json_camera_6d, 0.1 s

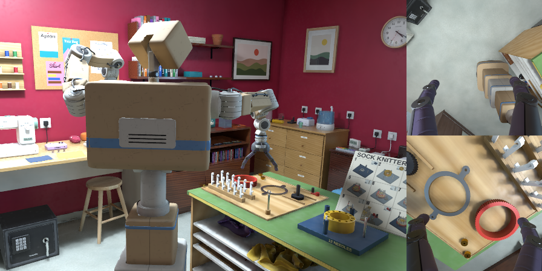R 290 173 1736, -3 98 19, -99 -5 13, 126, tips 0 -87 138, 0 86 139. L -465 -86 1692, -3 98 19, 100 3 0, 126, tips 0 75 146, 0 -74 147. Base. Camera 1380, 2 -98 -19
{"right": {"position": [0.290, 0.173, 1.736], "rotation": [-0.142, 0.182, -0.973, -0.990, -0.054, 0.134], "gripper": 0.126, "thumb": [0.000, -0.087, 0.138], "index": [0.000, 0.086, 0.139]}, "left": {"position": [-0.465, -0.086, 1.692], "rotation": [0.008, -0.185, 0.983, 1.000, 0.026, -0.003], "gripper": 0.126, "thumb": [0.000, 0.075, 0.146], "index": [0.000, -0.074, 0.147]}, "base": [0.000, 0.000, 0.000]}

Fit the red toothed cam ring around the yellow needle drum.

{"right": {"position": [0.291, 0.173, 1.736], "rotation": [-0.142, 0.182, -0.973, -0.989, -0.054, 0.135], "gripper": 0.126, "thumb": [0.000, -0.087, 0.138], "index": [0.000, 0.086, 0.139]}, "left": {"position": [-0.464, -0.086, 1.692], "rotation": [0.008, -0.186, 0.983, 1.000, 0.028, -0.003], "gripper": 0.126, "thumb": [0.000, 0.075, 0.146], "index": [0.000, -0.074, 0.147]}, "base": [0.002, 0.003, 0.086]}
